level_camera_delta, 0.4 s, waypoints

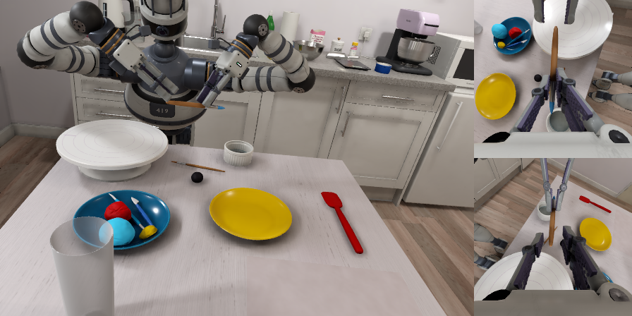R -148 274 837, 73 66 17, 40 -22 -89, 34. L -42 300 875, -47 82 -34, -41 14 90, 10. Camera 1297, 6 47 88, 99 -13 0

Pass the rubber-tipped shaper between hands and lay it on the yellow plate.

R534532510501506497500 L500500500500500500497
